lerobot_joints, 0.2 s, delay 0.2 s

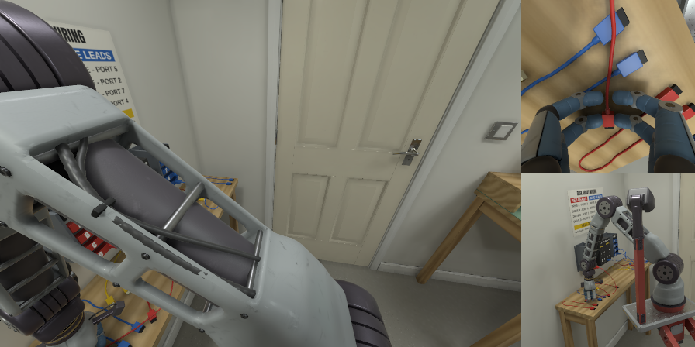R joints -41 40 118 9 20 -148, 645 332 818, 0 7 -100, -100 0 0, 10, tips 18 -13 130, 18 13 130, -18 15 131, -18 -15 131. Torso joints 419. Base. Camera 276 132 1414, 65 -56 -51, -65 -76 0
{"j1.pos": -40.6, "j2.pos": 39.5, "j3.pos": 117.8, "j4.pos": 9.1, "j5.pos": 20.1, "j6.pos": -147.9, "grip.pos": 8, "thumb_x.pos": 18.3, "thumb_y.pos": -13.0, "thumb_z.pos": 130.0, "index_x.pos": 18.4, "index_y.pos": 13.4, "index_z.pos": 129.9, "middle_x.pos": -18.4, "middle_y.pos": 14.9, "middle_z.pos": 131.1, "ring_x.pos": -18.4, "ring_y.pos": -15.0, "ring_z.pos": 131.3, "t1.pos": 418.9, "forward.pos": 0.0, "left.pos": 0.0, "turn_left.pos": 0.0}

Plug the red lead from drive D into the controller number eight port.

{"j1.pos": -40.6, "j2.pos": 39.6, "j3.pos": 117.8, "j4.pos": 9.3, "j5.pos": 20.0, "j6.pos": -148.0, "grip.pos": 0, "thumb_x.pos": 18.3, "thumb_y.pos": -8.3, "thumb_z.pos": 130.3, "index_x.pos": 18.4, "index_y.pos": 6.4, "index_z.pos": 130.3, "middle_x.pos": -18.4, "middle_y.pos": 16.4, "middle_z.pos": 130.6, "ring_x.pos": -18.4, "ring_y.pos": -15.6, "ring_z.pos": 129.9, "t1.pos": 418.9, "forward.pos": -0.1, "left.pos": 0.0, "turn_left.pos": 0.0}
